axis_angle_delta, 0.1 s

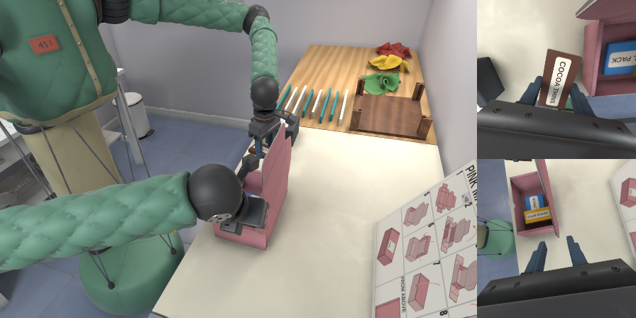R 847 -60 203, -9 53 -84, 96 26 6, 40. L 665 286 101, 0 0 -100, -7 -100 0, 54. Base. Camera 1113 -410 699, -50 62 -61, 80 59 -6

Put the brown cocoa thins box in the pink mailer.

right position: 0.1 0.0 -0.1
left position: 2.0 -5.4 0.1; rotation: 0.00 0.01 1.00 7.0; gripper: 5.1
base: 0.0 0.0 0.0
